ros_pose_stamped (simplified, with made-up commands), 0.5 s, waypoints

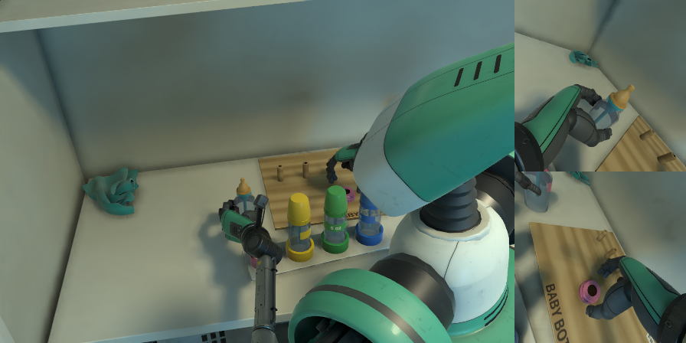R 449 -412 57, 1 -1 -100, 100 -1 1, 68, tips 15 5 125, 24 88 125, 7 89 125, -10 40 66, -22 40 59. L 591 -162 68, 40 -86 -33, -90 -43 0, 45, tips 15 -17 124, 24 -76 125, 7 -78 125, -10 -43 56, -22 -42 51. Base. Camera -126 545 883, 56 -60 -57, -76 -65 -6
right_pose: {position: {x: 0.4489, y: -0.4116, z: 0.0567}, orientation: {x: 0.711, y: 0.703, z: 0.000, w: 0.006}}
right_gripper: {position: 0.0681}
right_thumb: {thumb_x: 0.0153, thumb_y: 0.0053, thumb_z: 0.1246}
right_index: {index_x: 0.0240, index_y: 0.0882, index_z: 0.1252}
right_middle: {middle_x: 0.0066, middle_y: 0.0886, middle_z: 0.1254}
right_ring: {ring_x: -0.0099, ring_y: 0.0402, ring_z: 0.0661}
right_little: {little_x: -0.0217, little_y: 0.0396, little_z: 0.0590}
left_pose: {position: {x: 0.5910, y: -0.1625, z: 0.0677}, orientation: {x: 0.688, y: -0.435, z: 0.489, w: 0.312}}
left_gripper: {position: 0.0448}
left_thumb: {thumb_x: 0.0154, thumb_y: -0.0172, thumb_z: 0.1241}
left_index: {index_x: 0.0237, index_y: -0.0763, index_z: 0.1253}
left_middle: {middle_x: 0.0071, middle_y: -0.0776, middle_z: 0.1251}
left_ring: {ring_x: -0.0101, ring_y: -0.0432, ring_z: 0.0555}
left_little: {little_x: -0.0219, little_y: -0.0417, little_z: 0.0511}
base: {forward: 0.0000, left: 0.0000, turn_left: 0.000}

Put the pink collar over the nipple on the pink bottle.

right_pose: {position: {x: 0.4505, y: -0.4094, z: 0.0311}, orientation: {x: 0.714, y: 0.700, z: -0.003, w: 0.002}}
right_gripper: {position: 0.0614}
right_thumb: {thumb_x: 0.0153, thumb_y: 0.0093, thumb_z: 0.1246}
right_index: {index_x: 0.0240, index_y: 0.0832, index_z: 0.1252}
right_middle: {middle_x: 0.0066, middle_y: 0.0846, middle_z: 0.1254}
right_ring: {ring_x: -0.0100, ring_y: 0.0401, ring_z: 0.0654}
right_little: {little_x: -0.0215, little_y: 0.0396, little_z: 0.0591}
left_pose: {position: {x: 0.5916, y: -0.1620, z: 0.0597}, orientation: {x: 0.692, y: -0.435, z: 0.484, w: 0.311}}
left_gripper: {position: 0.0302}
left_thumb: {thumb_x: 0.0160, thumb_y: -0.0601, thumb_z: 0.1082}
left_index: {index_x: 0.0217, index_y: -0.0516, index_z: 0.1192}
left_middle: {middle_x: 0.0051, middle_y: -0.0537, middle_z: 0.1172}
left_ring: {ring_x: -0.0102, ring_y: -0.0435, ring_z: 0.0553}
left_little: {little_x: -0.0215, little_y: -0.0417, little_z: 0.0511}
